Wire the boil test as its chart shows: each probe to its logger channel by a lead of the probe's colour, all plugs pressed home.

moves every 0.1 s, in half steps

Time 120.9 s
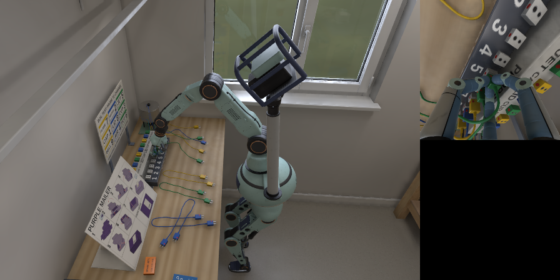C539 R425785574474597504404474505007t500491643i511507643m489506644e505668558

hold
hold
R500510500
R500502500
R498498499
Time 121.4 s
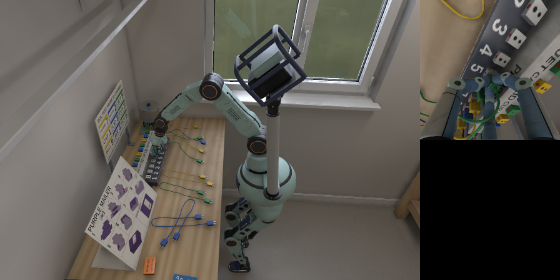C539 R425785574475597504403474505007t500491643i511506644m489505644e505668558

R500496500
R500496500
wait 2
R500502500t500513493i480490487m522489486
R500506500t500511494i482491489m520490488
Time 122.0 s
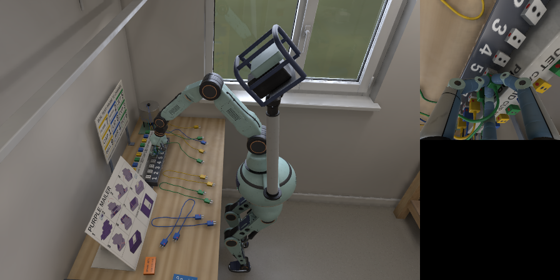C539 R425784574475597504403475505007t500491643i512505644m489505645e505668558

Rt500506497i487494493m514494492
Rt500495501i499500499m502501498
Rt500488503i507505502m493506501
Rt500487503i508506503m491507502
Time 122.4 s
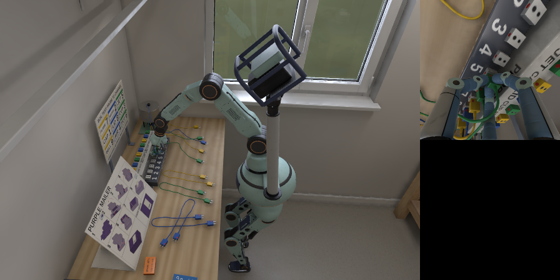C539 R425785574475597504403475505012t500486644i513506644m487506645e505668558

Ri508507503m491507503
Ri504503501m492505502
Rt500499500m493504502
Rt500499500i501500500m492504501
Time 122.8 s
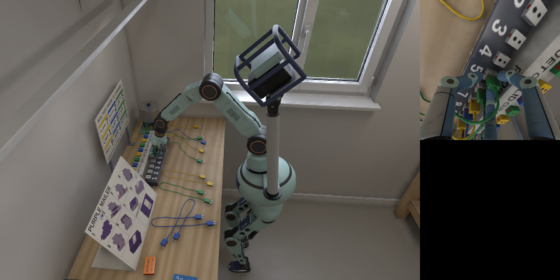C539 R425785574475597504403475505030t500477647i520512647m481513646e505668558

R502494501m492503501
R502480501t500494500i505503500m488505501
R504458499t500494500i506503500m488504500
R506436496m496501500
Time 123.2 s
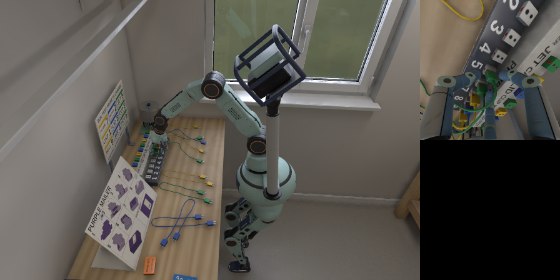C539 R426778574475597504403475505045t500471647i524514647m470517647e507666557

R506412489m502499499
R507400479501496498500t500499500
R519412462500484494500
R532436443498468487500m502499500
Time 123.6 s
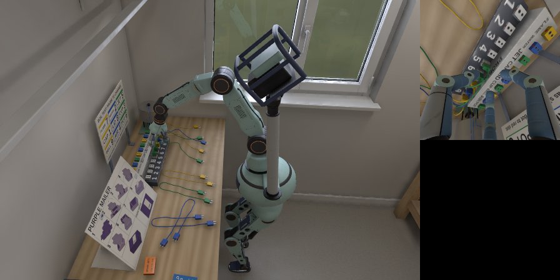C539 R429759567477597502403477497045t500470647i526515647m473516646e517658554

R546468421496452482500
R558490406495440477500
R564504399494434475500
R564512399490432473500
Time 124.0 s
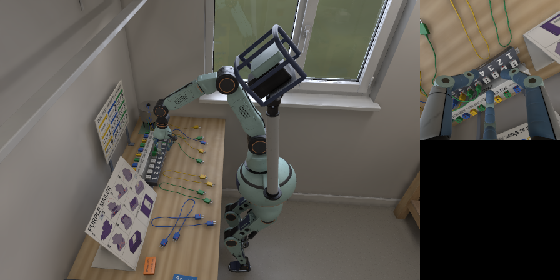C539 R442757547495600493411492456044t500470647i526515647m474515647e522655550

R564524399487430470500
R562532399485428469500
R560538400483428469500
R559540404481430468500
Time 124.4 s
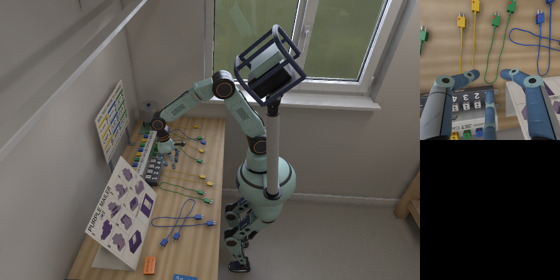C539 R456764526522597488445502416044t500470647i526515647m474515647e517658544

R561542403478428467500
R559540404475432468500
R559538404473434467500
R559540404471432467500
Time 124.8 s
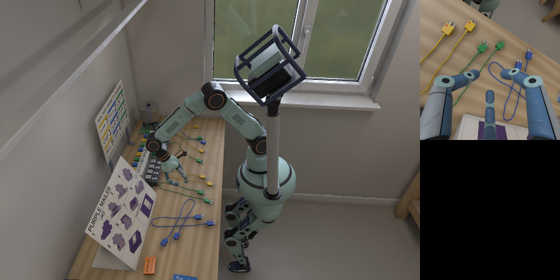C539 R470772505550586491493493400044t500470647i526515647m474515647e507666534

R559542404469434468500
R558544406469438468500
R557550410473444469500
R551554420476454473500
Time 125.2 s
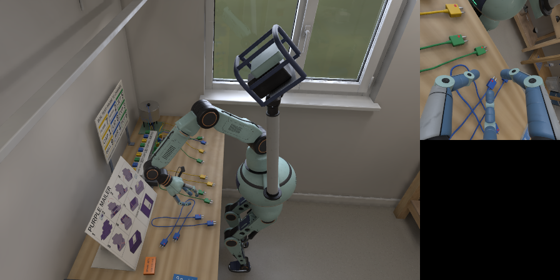C539 R483782486571571502533470410044t500470647i526515647m474515647e498680519

R539546442482472483500
R525530464492490493500
R512514483497498497500
hold
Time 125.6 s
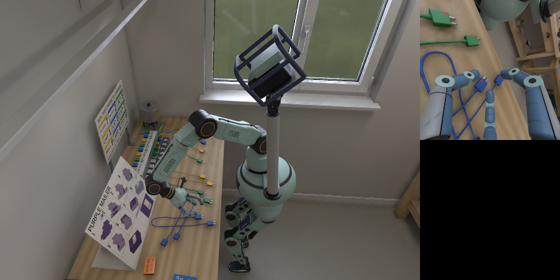C539 R488787479575567505539463416044t500470647i526515647m474515647e495688511

hold
hold
R503508492500498500500
R503518484497496501500
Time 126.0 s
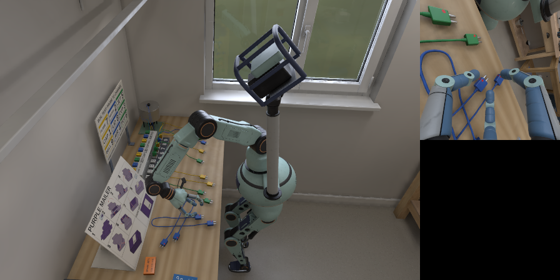C539 R488788478574567505539462416044t500470647i526515647m474515647e495689511

R505528479497496501500
R506534477498496499500
R505536485498496499500
R505532493
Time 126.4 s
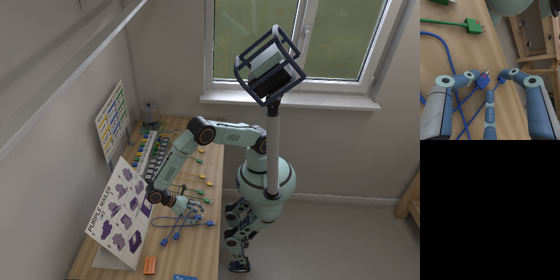C539 R489795474574567506542461418044t500470647i526515647m474515647e494694507

R504522499
R502512501t500505500i495498500m504498500
R498510499
R497510497t500504500i495498500m504497500
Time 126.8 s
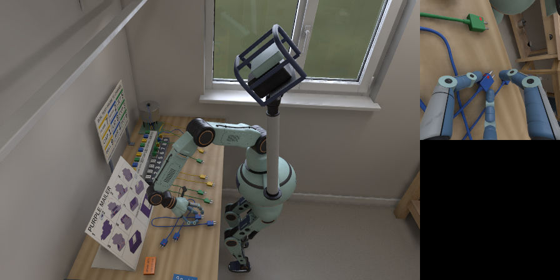C539 R489798474574567506542461418035t500476646i523513647m477514646e493696506

Rt500499500i498499499m501499499
Rt500504499i492495497m507495497
R500504500t500508497i487492494m513492494
Rt500511496i484491492m515491493
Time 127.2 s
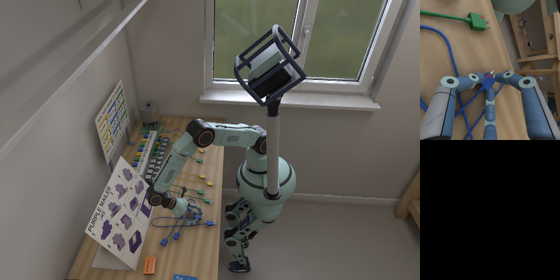C539 R489798474574567506542461418021t500480644i514508643m483512644e493696506

Ri489493494
Rt500508497i495497498m508491496
Rt500504499i504502503m501492499
Rt500502500i507504505m498493500
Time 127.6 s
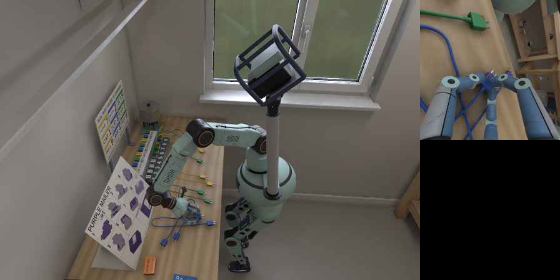C539 R489798474574567506542461418016t500481645i508505641m484513645e493696506

Rm499492500
R500500500t500503499m502492498
Rt500504498i499499499m506493496
Rt500504499i499499499m506493497
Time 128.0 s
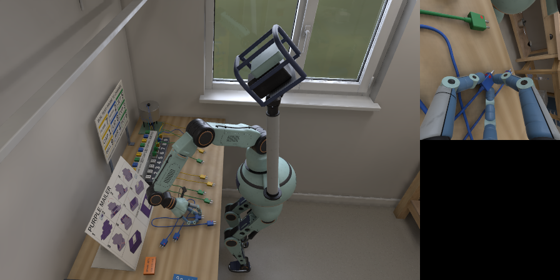C539 R489798474574567506542461418020t500481645i512507643m482511645e493696506

Rt500502500i501500500m504495498
hold
Rt500503499i501501500m505494497
Rt500504498i498499499m507493496
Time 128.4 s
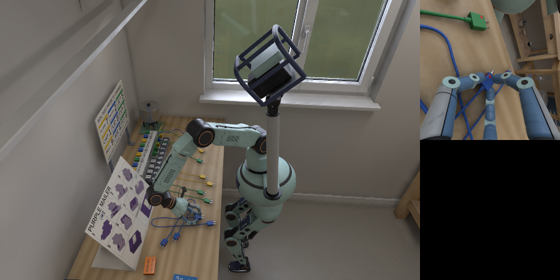C539 R489798474574567506542461418021t500481645i513507643m482511646e493696506

Rt500506497i496498498m509492495
Rt500502499i501501501m504494498
R500498500
R500494500m503494498
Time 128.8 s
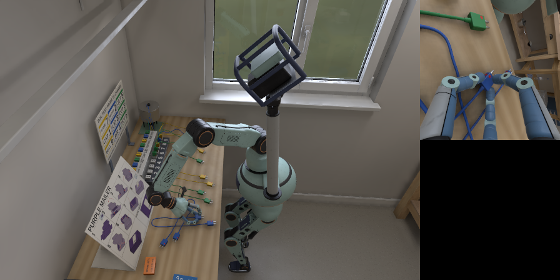C539 R489798474574567506542461418021t500480645i512507643m482511646e493696506

R497490501500496500500
R495486507500488500500t500505499i499499500m505494498
R492484512500476500500
R488486517500462500500
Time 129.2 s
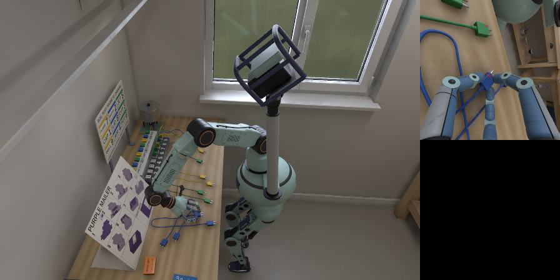C539 R487795476573567516552461424021t500480646i512507644m482511646e494696505

R484490522500454500500
R483494526500450500500t500506497i498499499m507493496
R481496525500448500500t500507496i497498498m508492495
R480498523500448500500t500509496i495498497m510491494
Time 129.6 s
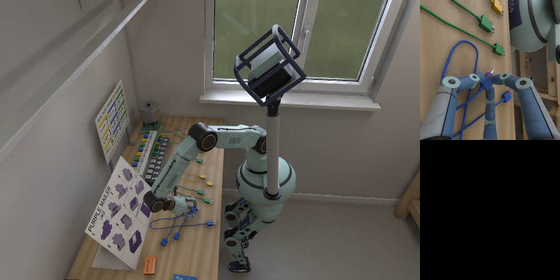C539 R483793482562567541576461448018t500480645i510506643m482511646e496698500

R478500520500448500500t500510496i495497497m511490494
R478502520502450501500i495497497m512489493
R478504520502450501500t500511495i496498498m512488493
R481506519500454500500
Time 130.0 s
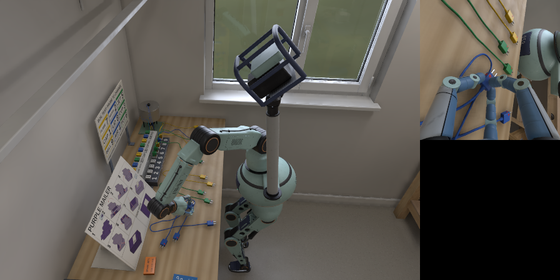C539 R478794487543567561590461479013t500481645i505503640m484512645e499698496

R485510514500462500500m510487493
R490514509500478500500t500509496i501500501m508487494
R496518505500488500500t500505498i506503503m503490497
R499514502t500504498i508504504m501492498
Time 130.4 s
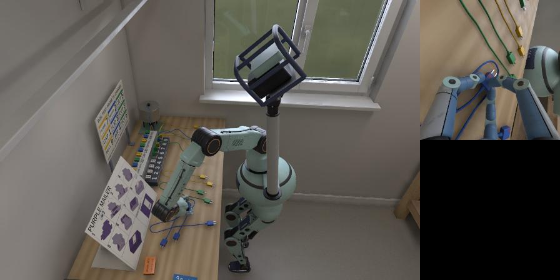C539 R476797489534567567592461493014t500481645i505503640m484512645e500698494

R500508500m501492498
hold
Rt500505499i501501501m507496498
hold
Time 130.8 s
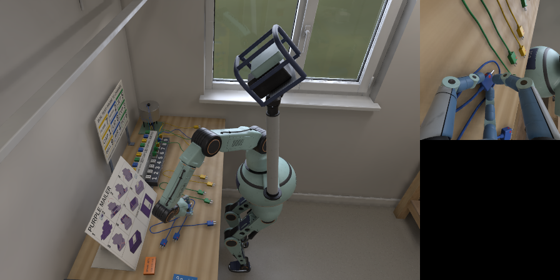C539 R476798489533567567592461493020t500480646i512507643m482511646e500699494

hold
hold
hold
Rt500503498m504495497
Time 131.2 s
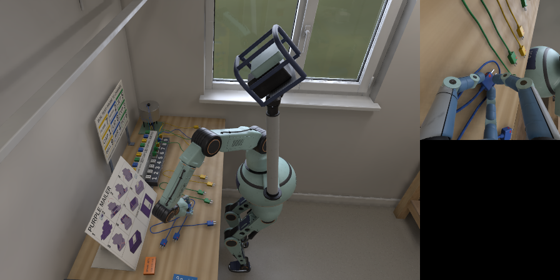C539 R476798489533567567592461493020t500480646i512507644m484512646e500699494

Rt500499500i505503502m499498499
Rt500493500i511506503m494501500
Rt500492501i512507503m492502501
Rt500491501m493502501
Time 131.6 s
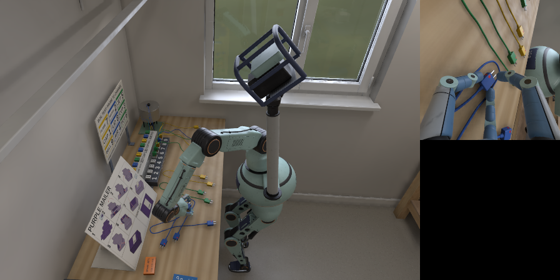C539 R476798489533567567592461493032t500477646i521512646m479513646e500699494

Rt500492501
Rt500492501
Rt500492502m497500501
R500498500t500490502i502501500m494502500
R500490500t500489502
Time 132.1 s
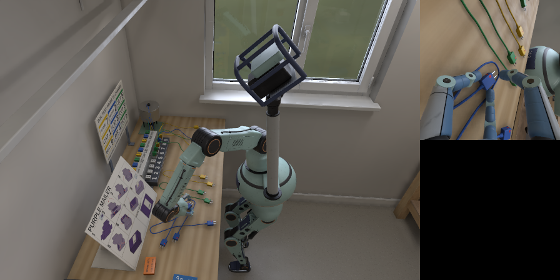C539 R476797489533567567592461493040t500473646i524514647m476514647e500698494

R498474499500502500500t500490502i502501500m495502500
R498456499498504499500t500495501m499500500
R499452496491512501500t500504499i496498499m504498499
R497458490482528502500t500511497i490494497m510495497
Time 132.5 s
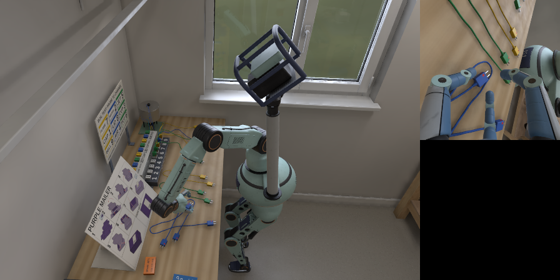C539 R475791489534568565592461492050t500463647i526515647m472516647e501693496

R494470485472544501500t500503499i498499499m502499499
R495482479464558500500t500505498i496498498m506497498
R495488477463568498500t500499501i506504502m496502502
R495490477463572496500
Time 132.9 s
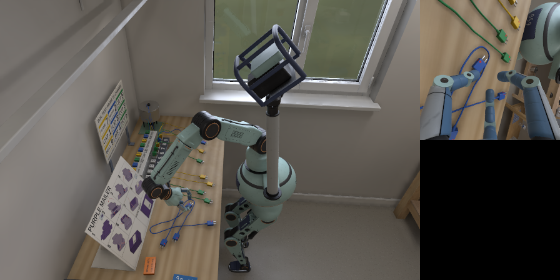C539 R475785483554580527583456465036t500471645i521512645m478513645e499686508

R495492477466574495500
R496492475471574492500
R496492473474576489500
R496492473477576488500
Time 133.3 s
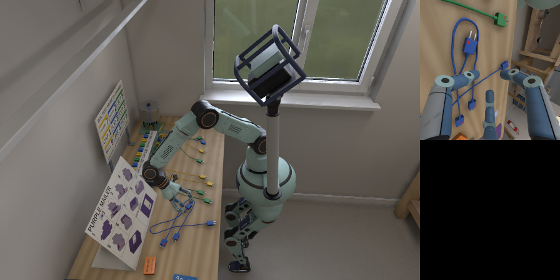C539 R475783476559577478553442438044t500470646i525515647m474515647e497680520

R498492474482578485500
R498492474485578482500
R499492472488576479500
R500494470491576478500
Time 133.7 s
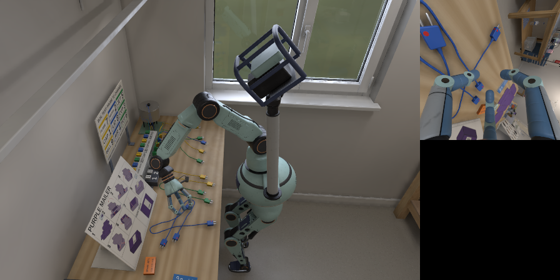C539 R474781469544566439506430429044t500470646i525515647m474515647e499675528

R500494468493576477500
R501492466496576475500
R502494465499576472500
R502502465503574472500
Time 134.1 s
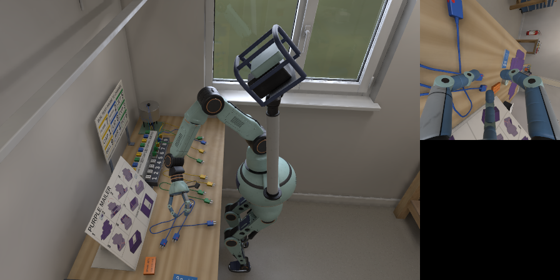C539 R473779461516558420455432442044t500470646i525515647m474515647e505669530

R502510463507574468500
R502520463507574467500
R503526461507570467500
R501528460509564469500
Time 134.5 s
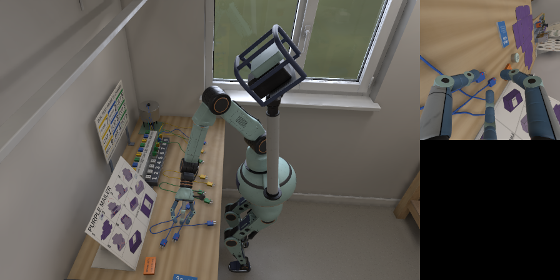C539 R472782453487561422417450475044t500470646i525515647m474515647e510666524

R500526464508550475500
R502520471506534483500
R501512484503516492500
R501504492501506498500
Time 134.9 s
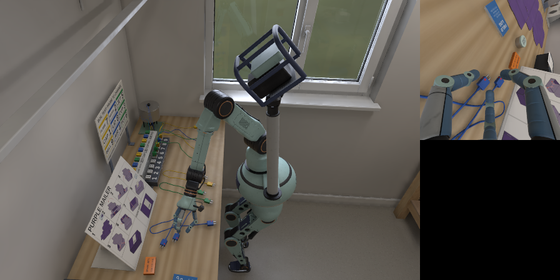C539 R472787447476567430407462496044t500470646i525515647m474515647e513667517

hold
hold
hold
R491506501
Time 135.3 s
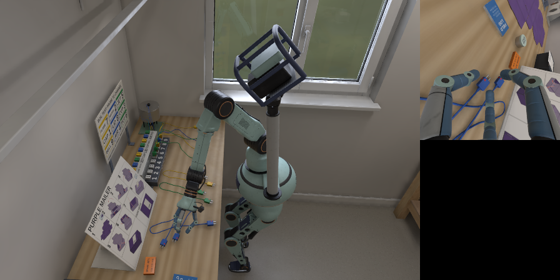C539 R472787447475567430407463497044t500470646i525515647m474515647e513667517

R483516500499498502500
R477528500499498504500
R475534500499498504500
R482532498
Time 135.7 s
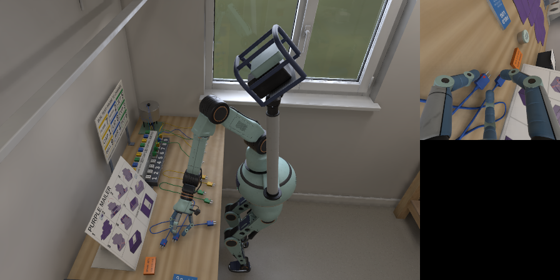C539 R467793447475566429408461496044t500470646i525515647m474515647e508672515

R492530497
R496522499
R500514500t500505500i495497500m505498500
R501508503
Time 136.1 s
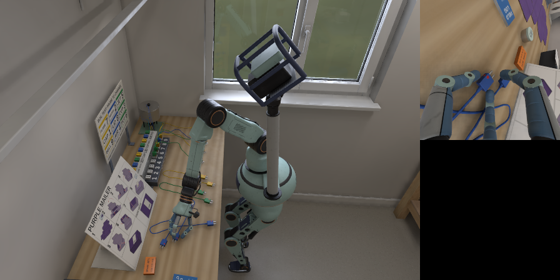C539 R466797447475566429408461496039t500473646i524514647m476514647e505675514

R501508503m505497500
R499506502i497498499m503498499
Rt500504499i492495497m508495497
Rt500509497i487492494m513492494
